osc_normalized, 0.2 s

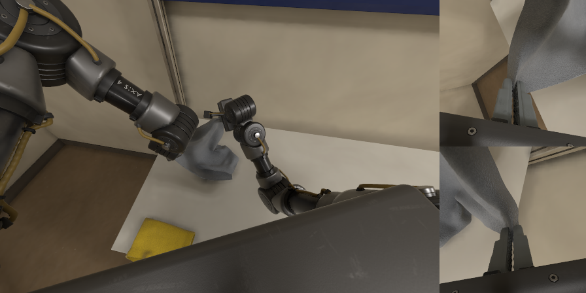R 593 -148 1073, 64 9 -76, 75 11 65, 5. L 520 86 1073, 63 17 -76, -72 -22 -65, 5. Base. Head -14 54. Camera 120 -19 1553, 56 -14 -81, -25 -97 0

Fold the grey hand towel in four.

[-0.049, 0.013, 0.184, 0.009, -0.104, -0.031, 0.90, 0.031, 0.046, 0.182, 0.026, -0.102, -0.070, 0.90, 0.000, 0.000, 0.000, 0.000, 0.000]
